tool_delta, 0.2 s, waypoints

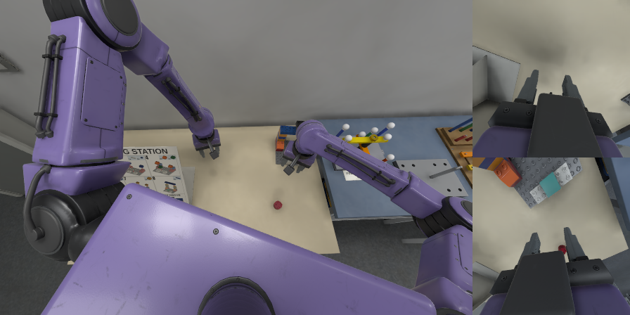R 211 637 272, 0 100 1, 89 0 -45, 50. L -110 676 351, 0 100 0, 97 0 24, 50. Base. Head 20 64. Camera 758, 0 90 43, 100 0 0

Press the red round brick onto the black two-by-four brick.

R430510532500499518500 L500500500 B500500500 E500500
